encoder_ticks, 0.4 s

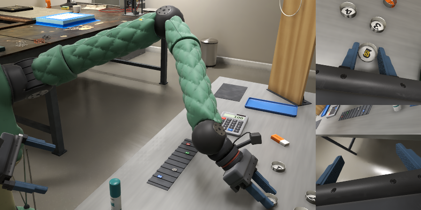R joints 43 21 -38 144 -130 85 46, 522 71 74, 41 78 -47, 71 -59 -37, 110. L joints -52 131 37 102 -132 48 93, 936 444 15, 76 25 -60, 32 -95 0, 39. Torso joints 399. Camera 1156 -171 540, -64 64 -42, 70 71 1
2532,2285,1620,3692,568,3014,2574,110,1451,3542,2466,3203,545,2590,3110,39,399

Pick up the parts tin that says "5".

2533,2285,1620,3693,568,3014,2574,110,1491,3539,2461,3205,593,2620,3088,29,399
